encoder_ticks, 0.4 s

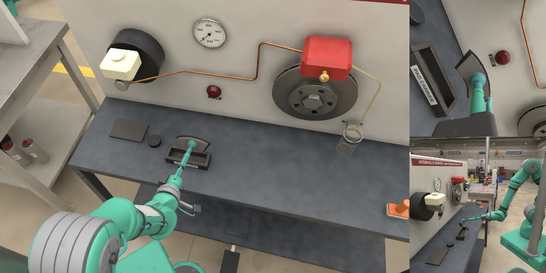R joints -49 -22 58 125 23 -65 -64, 423 385 917, 69 68 -27, 32 5 95, 0. Torso joints 473. Camera 242 -151 1799, 22 51 -83, 86 -50 -8
1488,1797,2704,3471,2311,1312,1325,0,473

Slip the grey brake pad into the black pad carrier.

1432,1828,2762,3428,2384,1247,1332,0,473
